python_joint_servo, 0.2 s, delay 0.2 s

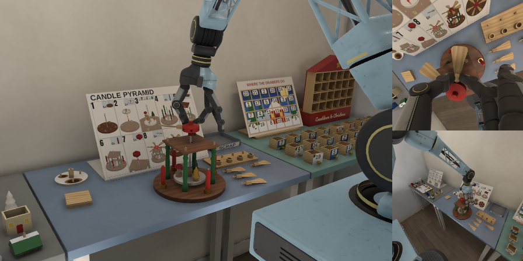R joints -8 30 -17 103 21 46 99, 734 -23 212, 9 11 -99, -48 -86 -14, 6, tips 0 -18 175, 30 102 174, 0 12 178, -30 95 176. Torso joints 453. Camera -199 604 534, 78 -54 -30, -56 -83 3
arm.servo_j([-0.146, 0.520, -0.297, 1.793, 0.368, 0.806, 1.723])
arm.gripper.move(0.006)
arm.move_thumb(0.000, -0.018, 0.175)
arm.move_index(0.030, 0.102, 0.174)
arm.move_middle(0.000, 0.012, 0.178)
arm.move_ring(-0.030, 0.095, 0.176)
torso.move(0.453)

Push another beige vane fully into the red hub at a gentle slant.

arm.servo_j([-0.156, 0.519, -0.302, 1.798, 0.362, 0.807, 1.740])
arm.gripper.move(0.000)
arm.move_thumb(0.000, -0.006, 0.170)
arm.move_index(0.030, 0.108, 0.170)
arm.move_middle(0.000, -0.007, 0.169)
